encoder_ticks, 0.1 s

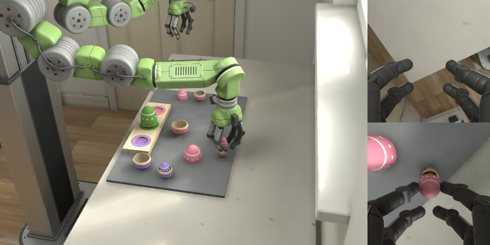R joints -8 31 40 22 38 -114 4, 640 -115 75, 0 0 -100, 74 67 0, 25, tips 19 -19 147, 18 22 147, -18 13 144, -18 -13 144. L joints 51 -20 89 44 59 -147 69, 342 514 156, 0 0 -100, -49 -87 0, 43, tips 18 30 147, 18 -29 146, -18 -29 146, -18 29 146. Torso joints 686. Base. Camera 800 -1234 946, -21 79 -57, 97 23 -3
1954,2403,2505,2293,2476,752,2091,25,19,-19,147,18,22,147,-18,13,144,-18,-13,144,2624,1818,3058,2547,2724,377,2838,43,18,30,147,18,-29,146,-18,-29,146,-18,29,146,686,0,0,2048

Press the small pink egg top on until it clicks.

1951,2399,2489,2299,2463,777,2080,10,19,-12,145,18,12,144,-18,13,144,-18,-13,144,2624,1818,3058,2547,2724,377,2838,44,18,30,147,18,-30,147,-18,-30,147,-18,30,147,686,0,0,2048
